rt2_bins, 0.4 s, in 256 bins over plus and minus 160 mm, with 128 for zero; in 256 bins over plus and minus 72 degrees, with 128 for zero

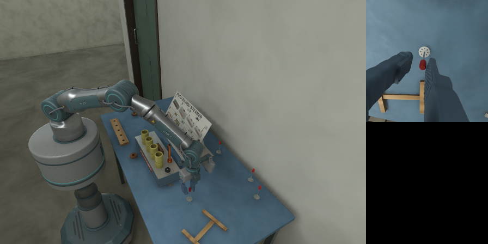R 489 -534 87, 0 0 -100, 100 5 0, 26. Base. Camera 113 -1123 1009, 39 70 -60, 88 -47 1

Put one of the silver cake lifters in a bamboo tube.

0 127 128 126 127 128 128 254 128 128 128
